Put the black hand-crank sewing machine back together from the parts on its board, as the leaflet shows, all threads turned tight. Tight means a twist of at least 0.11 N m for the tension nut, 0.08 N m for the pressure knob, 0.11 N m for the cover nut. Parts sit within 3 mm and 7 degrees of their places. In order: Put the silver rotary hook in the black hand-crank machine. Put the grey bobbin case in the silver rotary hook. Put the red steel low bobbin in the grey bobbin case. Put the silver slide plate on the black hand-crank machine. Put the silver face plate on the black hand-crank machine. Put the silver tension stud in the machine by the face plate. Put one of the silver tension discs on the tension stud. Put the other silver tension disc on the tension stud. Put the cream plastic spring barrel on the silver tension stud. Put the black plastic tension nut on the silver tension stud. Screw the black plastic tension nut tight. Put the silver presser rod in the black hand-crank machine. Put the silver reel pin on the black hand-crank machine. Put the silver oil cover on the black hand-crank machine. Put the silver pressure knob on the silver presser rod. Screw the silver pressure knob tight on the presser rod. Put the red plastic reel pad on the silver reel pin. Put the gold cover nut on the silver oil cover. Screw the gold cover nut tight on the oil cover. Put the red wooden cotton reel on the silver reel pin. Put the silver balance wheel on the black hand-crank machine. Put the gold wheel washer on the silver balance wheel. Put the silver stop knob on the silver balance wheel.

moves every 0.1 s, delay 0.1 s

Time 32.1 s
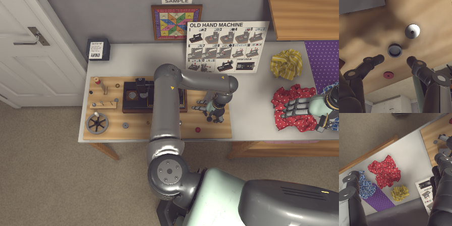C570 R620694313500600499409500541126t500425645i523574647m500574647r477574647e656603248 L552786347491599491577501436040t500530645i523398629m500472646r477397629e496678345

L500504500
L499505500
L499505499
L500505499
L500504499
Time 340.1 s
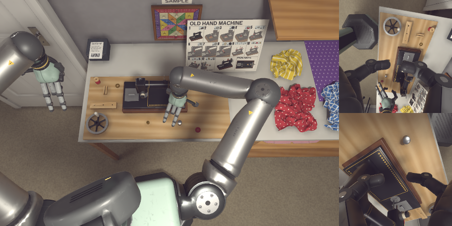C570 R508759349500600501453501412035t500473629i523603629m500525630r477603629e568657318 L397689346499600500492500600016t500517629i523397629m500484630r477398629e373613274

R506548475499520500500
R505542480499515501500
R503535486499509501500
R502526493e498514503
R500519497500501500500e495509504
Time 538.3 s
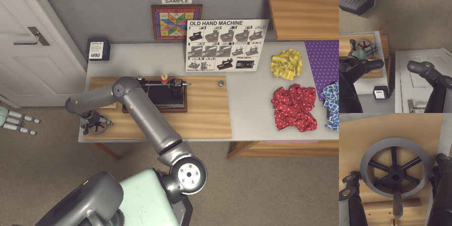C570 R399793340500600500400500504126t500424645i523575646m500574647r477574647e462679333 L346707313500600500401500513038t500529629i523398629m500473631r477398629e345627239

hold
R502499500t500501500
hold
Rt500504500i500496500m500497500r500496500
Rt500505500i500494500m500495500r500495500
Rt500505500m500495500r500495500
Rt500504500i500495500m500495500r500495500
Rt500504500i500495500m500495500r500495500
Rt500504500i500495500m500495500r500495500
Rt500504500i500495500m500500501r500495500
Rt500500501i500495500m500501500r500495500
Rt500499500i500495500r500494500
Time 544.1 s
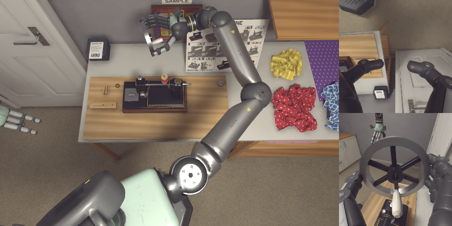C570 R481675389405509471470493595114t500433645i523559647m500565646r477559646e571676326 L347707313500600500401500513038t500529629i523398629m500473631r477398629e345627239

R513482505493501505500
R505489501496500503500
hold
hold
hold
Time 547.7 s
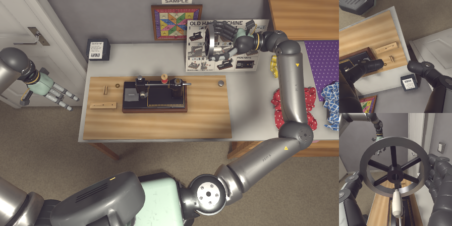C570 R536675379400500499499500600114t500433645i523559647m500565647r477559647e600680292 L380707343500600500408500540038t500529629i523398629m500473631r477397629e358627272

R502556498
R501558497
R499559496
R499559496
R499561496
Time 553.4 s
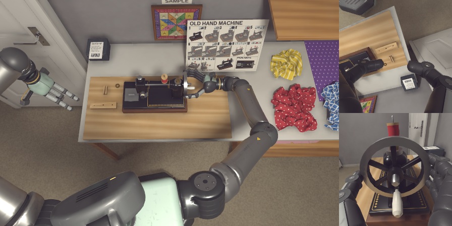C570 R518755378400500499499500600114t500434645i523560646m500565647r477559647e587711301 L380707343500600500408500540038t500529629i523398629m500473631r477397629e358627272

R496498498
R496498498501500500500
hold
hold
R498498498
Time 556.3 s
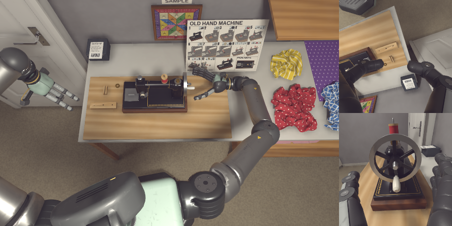C570 R531754378400500499499499600126t500424644i523574647m500574646r477574647e588708302 L380707343500600500408500540038t500529629i523398629m500473631r477397629e358627272

hold
R499499498
Ri500503499r500503499
Ri500512494r500512494
Ri500520489r500514493
Ri500519489r500523486
Ri500513491r500518488
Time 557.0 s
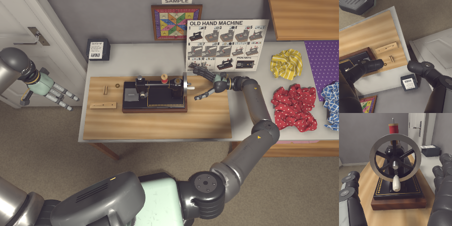C570 R531754378400500499499500600126t500424644i523584642m500574646r477583643e588708302 L380707343500600500408500540038t500529629i523398629m500473631r477397629e358627272

Ri500511492r500513490
Ri500508494r500506495
hold
Rt500502500m500498500e495496504 Le499497504
R498494501500500497500t500505500m500495500
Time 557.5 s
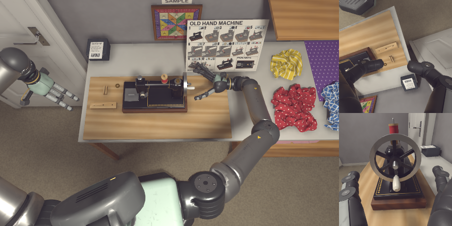C570 R531754378400500499499500600126t500424645i523602630m500574646r477601631e588708302 L380707343500600500408500540038t500529629i523398629m500473631r477397629e358627272

R497489505500500493500t500508500m500492500
R495484508500500489500t500510500m500490500
R494478511501499486500t500511500m500490500
R493477511501499483500t500509500m500489500
R491477510501499482500t500507500m500489500
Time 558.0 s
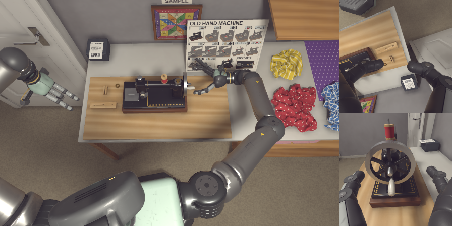C570 R530749382401515499499500600110t500435645i523602629m500562647r477602629e589698304 L380707343500600500408500540038t500529629i523398629m500473631r477397629e357626273

R489478506501499482500t500506500m500489500
R487479504502498481500t500506500m500489500
R486482501501498481500t500507500m500489496
R484483499500498481500t500508499m500488491
R483486496499499481500t500509499m500489487
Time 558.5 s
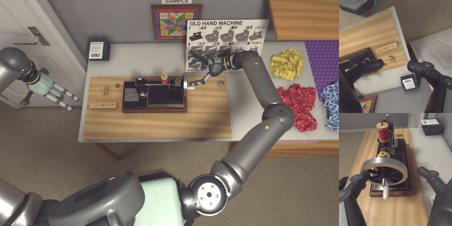C570 R524739386412547497496499600084t500444645i523602629m500545646r477602629e588679308 L380707343500600500408500540038t500529629i523398629m500473631r477397629e357626273

R481486495499499481500t500509498m500490487
R481487493499499481500t500509495m500490492
R481489493499499481500t500509492m500496496
R481489493500500481500t500509489m500497499
R481490492500501482500t500510488m500496500e480476510
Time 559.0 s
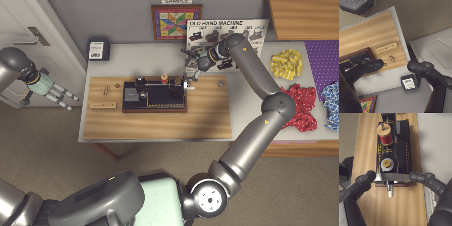C570 R516733384433574494495503600054t500458641i523602629m500529631r477602629e582665312 L380707343500600500408500540038t500529629i523398629m500473631r477397629e357626273

R481491491500501482500t500510491
R480491492501501481500t500509495
R480492492501501481500t500498504m500496499
R480492491501502482500t500494503m500499500
R481492490502502482500t500498500
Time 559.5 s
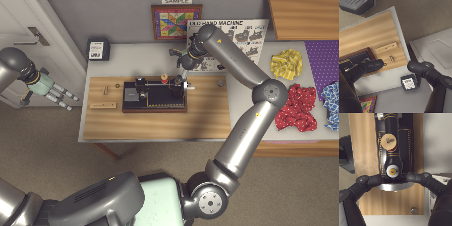C570 R506729380463593496498503600037t500470629i523602629m500525630r477602629e571653317 L380707343500600500408500540038t500529629i523398629m500473631r477397629e357626273

R482492489502502482500t500503497
R483492489502502484500m500501500e462477507
R484492489501502486500e460475504
R488493490501501489500t500504500e466481503
R491495492500500492500t500505499i500499500m500494498r500499501
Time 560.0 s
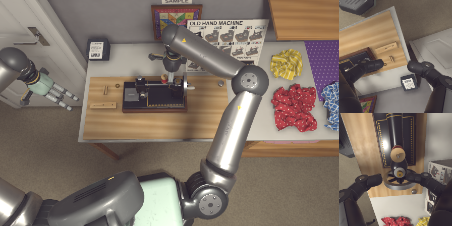C570 R497725376493600499503501600038t500470629i523602629m500525630r477602629e553641321 L380707343500600500408500540038t500529629i523398629m500473631r477397629e357626273

R495497495500500496500t500501500i500500499m500501500r500500499
Rt500501500i500501499m500501500
R501499499500500500500m500503501
hold
R501499498r500502498
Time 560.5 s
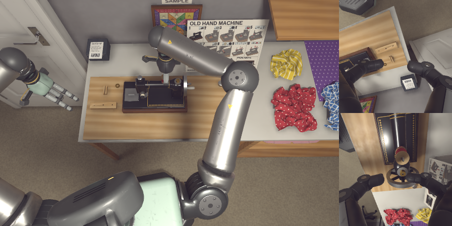C570 R495724374500600500503500600035t500472629i523603628m500525630r477599632e546638321 L380707343500600500408500540038t500529629i523398629m500473631r477397629e357626273

hold
Rr500502498 B500502503
Rr500505496 B502509514
B505519531
B508530547
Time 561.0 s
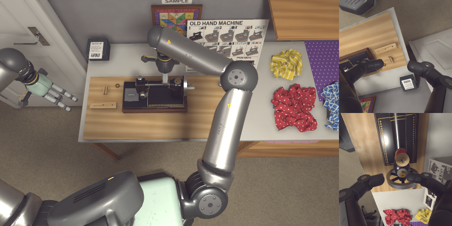C570 R492724374500600500501500600035t500473629i523603629m500525630r477597634e544638323 L378706342499600500408499539038t500529629i523398629m500473631r477397629e355626271

B509537559
B509540562
B508538560
B507534553
B505524539
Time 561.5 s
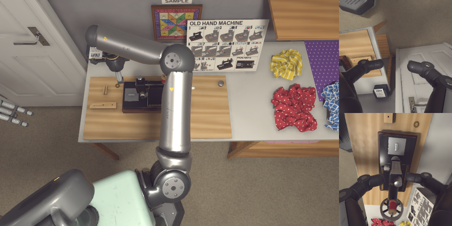C570 R438724376501600500481501598035t500473629i523603629m500525630r477602630e502638336 L333707320500600499402501519038t500529629i523398629m500473631r477397629e327626246

B503512521
hold
hold
hold
hold
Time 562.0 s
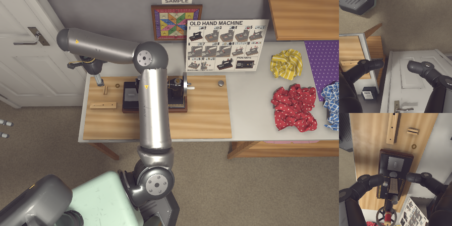C570 R422724373500600500474500596035t500473629i523603629m500525630r477602630e487638338 L321706310500600500401500512038t500529629i523398629m500473631r477397629e320626236

hold
hold
hold
hold
R502502501
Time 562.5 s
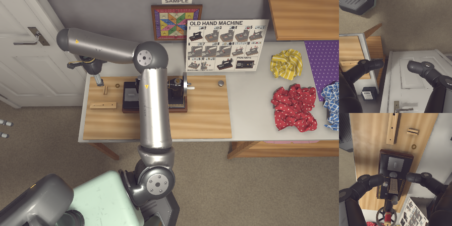C570 R421724373500600500473500596035t500473629i523603629m500525630r477602630e486638338 L320707310500600500401500512038t500529629i523398629m500473631r477397629e319626236

R502511504
R501523508
R501538515
R501549520
R502554522e486530511
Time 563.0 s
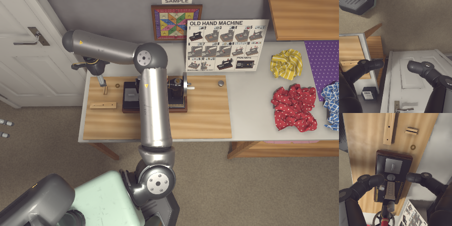C570 R422734377500600500474501596035t500473629i523603629m500525630r477602630e485644341 L321707310500600500401500512038t500529629i523398629m500473631r477397629e320626236

R503556522e485536511
R503556523e484543511
R502555524e482548509
R502554525e479547505
R502554524e475549501
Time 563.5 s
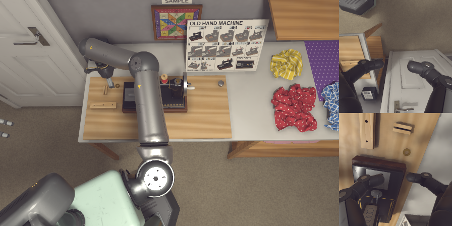C570 R422764390500600499473501596035t500473629i523603629m500525630r477602630e477664347 L321707310500600500401500512038t500529629i523398629m500473631r477397629e319626236

R501548517e476543499
R501541509e480535496
R502531504
R501522500
R500510499
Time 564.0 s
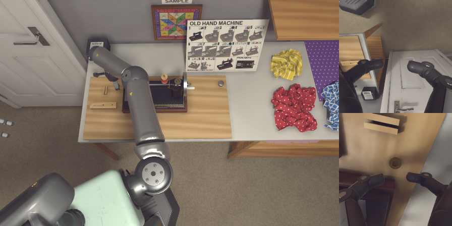C570 R423789398500600499473501596035t500473629i523603629m500525630r477602630e467685346 L321707310500600500401500512038t500529629i523398629m500473631r477397629e319626236

R500503498500501500500
hold
hold
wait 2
R502499499
hold
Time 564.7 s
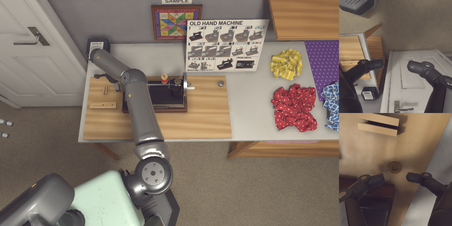C570 R423792398500600499474501597035t500473629i523603629m500525630r477602630e466687346 L321707310500600500401500512038t500529629i523398629m500473631r477397629e319626236

R502499499
hold
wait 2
R500501498
R499503498501499500500
R499504498
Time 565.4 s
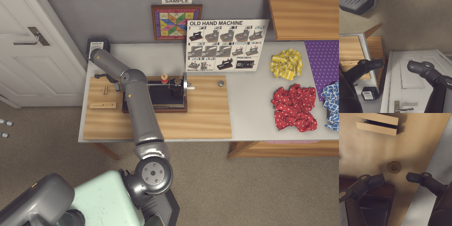C570 R423793399500600499474501597035t500473629i523603629m500525630r477602630e466687345 L321707310500600500401500512038t500529629i523398629m500473631r477397629e319626236

R499504499
R499505499
R500505498500499500500
R501504498
R501503498
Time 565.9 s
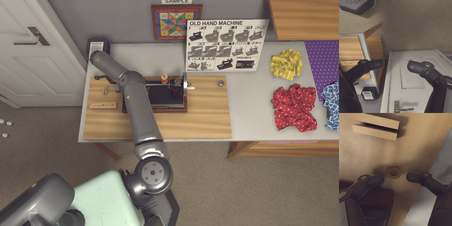C570 R422795399501600500473500596035t500473629i523603629m500525630r477602630e464689345 L321707310500600500401500512038t500529629i523398629m500473631r477397629e319626236

R501502499
R501502499
R501502499
R501502498
R502502498
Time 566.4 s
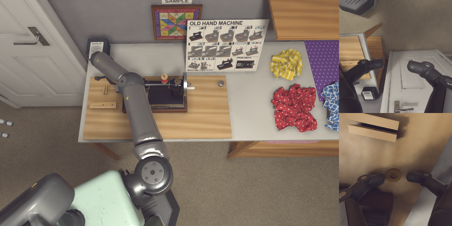C570 R422797399500600500473500596035t500473629i523603629m500525630r477602630e463691344 L321707310500600500401500512038t500529629i523398629m500473631r477397629e319626236

R502503498
R501499498
Rt500501501
hold
hold
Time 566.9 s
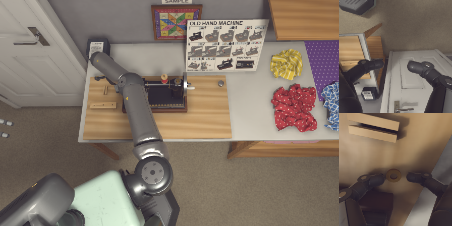C570 R422797399500600500473500596035t500473629i523603629m500525630r477602630e462691344 L321707310500600500401500512038t500529629i523398629m500473631r477397629e319626236

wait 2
Rt500502500m500498500
Rt500505500m500495500
hold
Rm500495500
Rt500503500m500495500
Rt500503500m500495500
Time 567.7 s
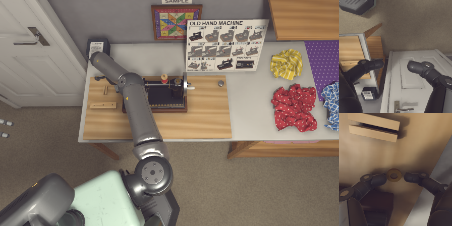C570 R422797399501600500473500596026t500477629i523603629m500521630r477602630e462691344 L321707310500600500401500512038t500529629i523398629m500473631r477397629e319626236

Rm500495500
Rt500504499m500495500
Rt500500499i500499501m500499499
Rt500502498i500497503m500496497r500499501
Ri500494505r500497503
Rt500504498i500494505m500495498r500495504
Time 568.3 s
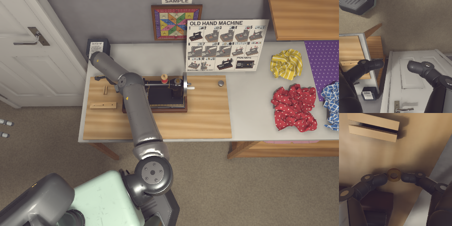C570 R422797399500600500473500596021t500478629i523602629m500516630r477601630e463691344 L321707310500600500401500512038t500529629i523398629m500473631r477397629e319626236

Rt500503499i500494505m500497499r500494505
Ri500494505m500496499
Ri500494505r500495504
R501500498i500498502r500498502
Rt500503499
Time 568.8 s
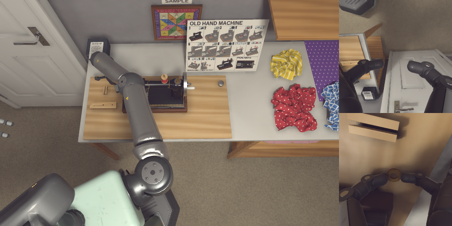C570 R422797399500600500473500596020t500478629i523593638m500516630r477594636e463691344 L321707310500600500401500512038t500529629i523398629m500473631r477397629e319626236

Rm500495499r500499500
hold
hold
R501493498m500495498r500504497
R501487498i500502498
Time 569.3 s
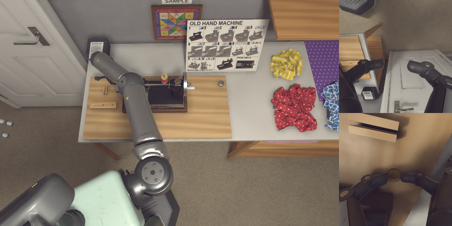C570 R422797399500600500473500596020t500478629i523592638m500516630r477589640e463691344 L321707310500600500401500512038t500529629i523398629m500473631r477397629e319626236

R501479498t500505498m500494497
R501473497i500501499m500493497r500504497
R502466493500495500500t500506498m500492496r500502499
R503459488500490500500i500501499m500491496r500501499
R503452481500486500500i500501499r500499500e520463503
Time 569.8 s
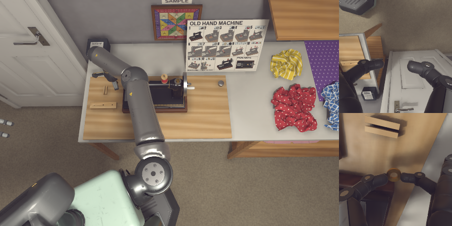C570 R422785398500600500470500595020t500478629i523589640m500516630r477590639e468682346 L321707310500600500401500512038t500529629i523398629m500473631r477397629e319626236

R503447475499485500500
R503445472499484500500t500506497i500502498r500495503
R504446471499484500500r500493504
R504445472499484500500e516463493
R503444473499484499500e509458489
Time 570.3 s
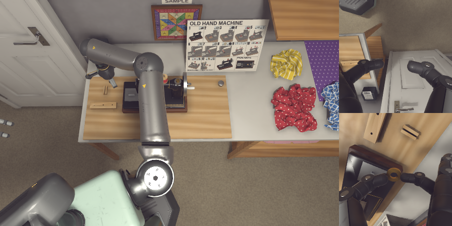C570 R423758385500600501445499583019t500478629i523585643m500515631r477586641e483662347 L321707310500600500401500512038t500529629i523398629m500473631r477397629e319626236

R503444474499483499500r500497502e507457486
R503445474499483499500e506457483
R504445475499483500500e505459481
R503444475499483500500r500500499e503457477
R503450477499486499500e501463478
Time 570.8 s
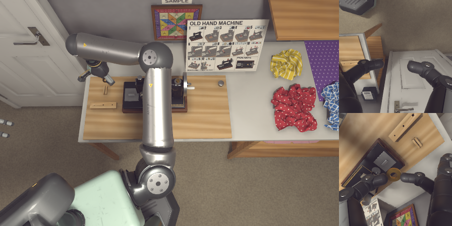C570 R424728372500600500421500562019t500478629i523584643m500515631r477581644e490639338 L321707310500600500401500512038t500529629i523398629m500473631r477397629e319626236

R502454479499488499500e501470480
R502466484499491500500i500505497r500497501e499478483
R502477490499494500500e497482485
R502489495e496490491
R501496498500499500500e496497498
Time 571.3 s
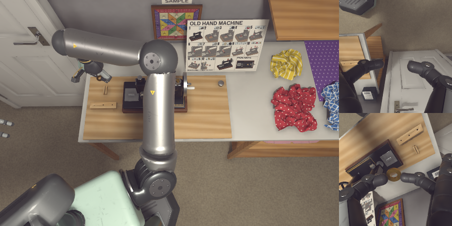C570 R425708363500600499411501545019t500478629i523586642m500515631r477579644e492623328 L321707310500600500401500512038t500529629i523398629m500473631r477397629e319626236

hold
hold
R501499499
hold
B499497497
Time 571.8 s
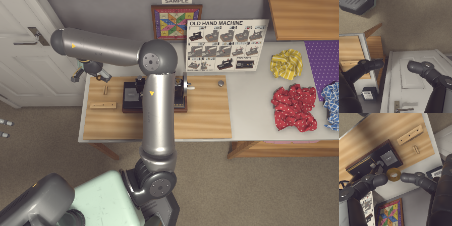C570 R426707362500600499410501544019t500478629i523589640m500515631r477578645e492622327 L321707310500600500401500512038t500529629i523398629m500473631r477397629e319626236

B496487489
B491474478
B486461467
B482452458
B480446453
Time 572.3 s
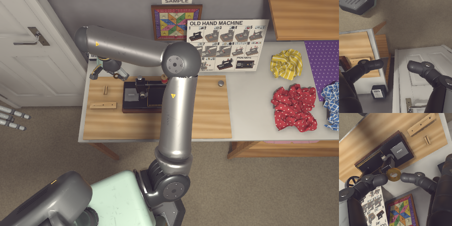C570 R449707365501600499414501551019t500478629i523589640m500515631r477578645e510622325 L340707321500600500402500519038t500529629i523398629m500473631r477397629e331626245

B478443450
B480446453
B481450456
B485459464
B488469472
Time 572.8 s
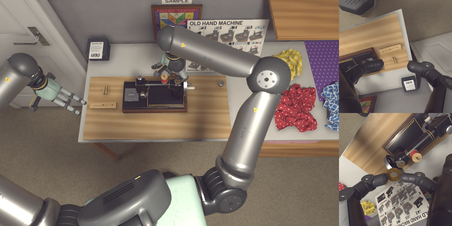C570 R506707363500600499424500565019t500478629i523589640m500515631r477578645e557622314 L392706339499600500407500536038t500529629i523398629m500473631r477397629e368626266

B494483484
hold
hold
hold
hold
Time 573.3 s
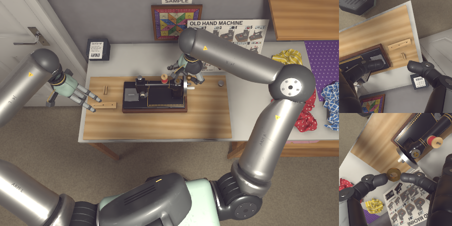C570 R517707362500600499427501568019t500478629i523589640m500515631r477578645e571622309 L401707342500600499408500540038t500529629i523398629m500473631r477397629e380626271

hold
hold
hold
hold
hold
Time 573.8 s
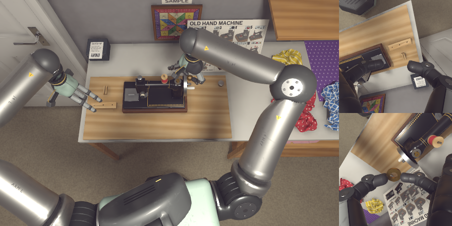C570 R518707362500600499427500568019t500478629i523589640m500515631r477578645e571622309 L403706342500600500408500540038t500529629i523398629m500473631r477397629e380626271

hold
R502505501500502504500
R506512504499505509500
R510518507498507514500
R511521509497508517500
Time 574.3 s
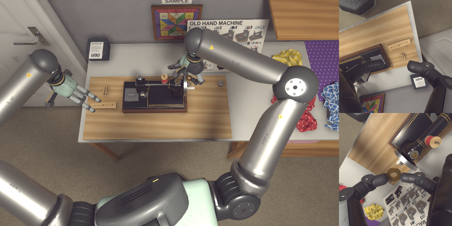C570 R518710363491600498430495571019t500478629i523589640m500515631r477578645e576625310 L402707342500600500408500540038t500529629i523398629m500473631r477397629e380626271

R512523509496509518500
R512523509495510519500
R512522508494510520500
R512521508493509520500
R512521508492509520500e525534496
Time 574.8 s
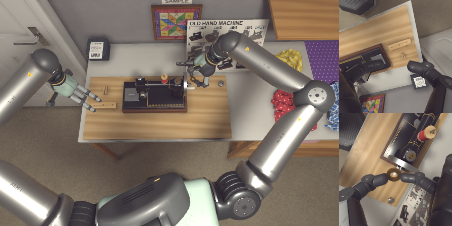C570 R524723368457590494448481584019t500478629i523589640m500515631r477578645e597644310 L402707342500600500408500540038t500529629i523398629m500473631r477397629e380626271

R512522509492509520500
R511524508492509520500
R509524507493509519500
R508524507493508519500
R507524507493508520500
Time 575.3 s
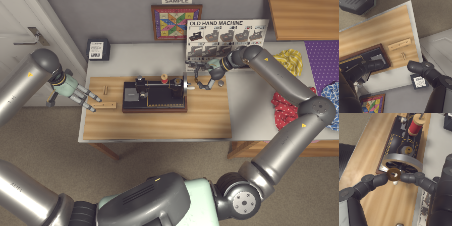C570 R529736374424565492472480594019t500478629i523589640m500515631r477578645e611667306 L403707342500600500408500540038t500529629i523398629m500473631r477397629e380626271

R506524506493507520500
R507525505492507520500
R507522505492507520500
R507521504492506520500
R507519504492505520500
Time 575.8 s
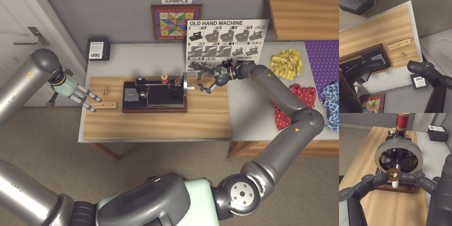C570 R532747377407535495489486598019t500478629i523589640m500515631r477578645e614683304 L403707342500600500408500540038t500529629i523398629m500473631r477397629e380626271

R505516503491505520500
R502513501491504519500
R498509500492502516500
R492504499495501511500
R487501498498501506500
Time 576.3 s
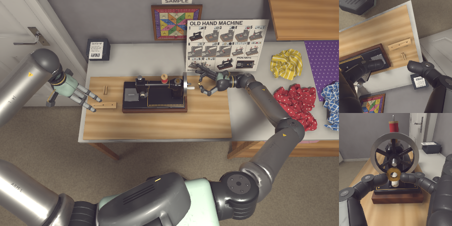C570 R534754379400503498498500600019t500478629i523589640m500515631r477578645e610706303 L403707342500600500408500540038t500529629i523398629m500473631r477397629e380626271

R490499499
hold
R499498499
hold
hold
R497499499
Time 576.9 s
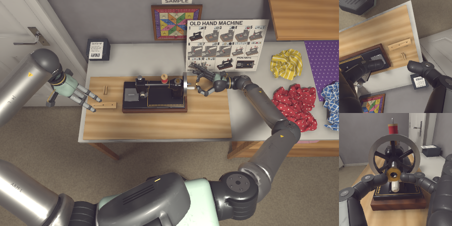C570 R531754379400500498498500600019t500478629i523589640m500515631r477578645e608710302 L403707342500600500408500540038t500529629i523398629m500473631r477397629e380626271

R494499498
R493499498
R494499499500499501500
R494499499
R494500499
